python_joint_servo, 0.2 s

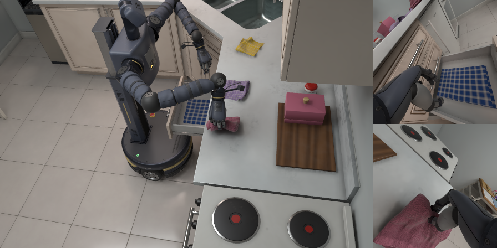R joints 113 49 -105 80 -108 107 -73, 587 -417 986, -1 4 -100, 11 -99 -5, 6, tips 16 30 125, 25 51 126, 7 52 126, -10 43 56, -22 42 51. L joints 59 83 -88 132 69 -31 -4, 366 227 748, 3 -4 -100, -58 82 -5, 41, tips 15 -19 124, 24 -75 126, 6 -75 125, -10 -40 66, -22 -39 60. Torso joints 573. Base. Camera 765 -1379 2196, -22 60 -77, 97 21 -11
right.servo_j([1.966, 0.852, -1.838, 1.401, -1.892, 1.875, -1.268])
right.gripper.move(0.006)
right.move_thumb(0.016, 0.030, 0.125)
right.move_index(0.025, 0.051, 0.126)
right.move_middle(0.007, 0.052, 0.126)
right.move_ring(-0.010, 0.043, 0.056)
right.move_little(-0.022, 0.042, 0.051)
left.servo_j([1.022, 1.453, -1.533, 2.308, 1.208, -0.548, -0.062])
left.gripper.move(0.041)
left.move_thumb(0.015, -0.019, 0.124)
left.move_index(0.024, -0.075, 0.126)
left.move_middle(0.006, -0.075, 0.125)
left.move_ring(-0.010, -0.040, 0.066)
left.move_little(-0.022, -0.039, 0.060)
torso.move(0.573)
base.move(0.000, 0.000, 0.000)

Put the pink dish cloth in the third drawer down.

right.servo_j([2.048, 0.828, -1.911, 1.422, -1.853, 1.857, -1.296])
right.gripper.move(0.000)
right.move_thumb(0.021, 0.075, 0.102)
right.move_index(0.016, 0.028, 0.114)
right.move_middle(0.003, 0.030, 0.112)
right.move_ring(-0.010, 0.042, 0.056)
right.move_little(-0.021, 0.041, 0.052)
left.servo_j([1.021, 1.452, -1.533, 2.308, 1.206, -0.547, -0.061])
left.move_thumb(0.015, -0.018, 0.124)
left.move_little(-0.021, -0.039, 0.060)
